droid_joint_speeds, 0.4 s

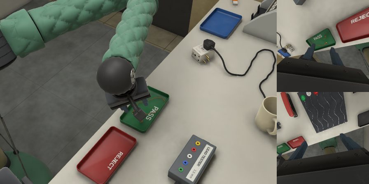R joints 116 30 -87 106 -64 98 -101, 642 3 301, 0 0 -100, 0 -100 0, 110. L joints 117 75 -104 133 95 -116 23, 516 436 132, -8 38 -92, -56 -78 -27, 50. Torso joints 461. Camera 906 37 820, -45 48 -75, 73 68 0

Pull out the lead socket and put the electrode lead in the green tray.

[0.01, 0.00, 0.00, -0.01, 0.01, 0.01, 0.00, 0.00, 0.42, -0.06, -0.29, -0.05, 0.15, 0.00, -0.03, 0.55, -0.007]
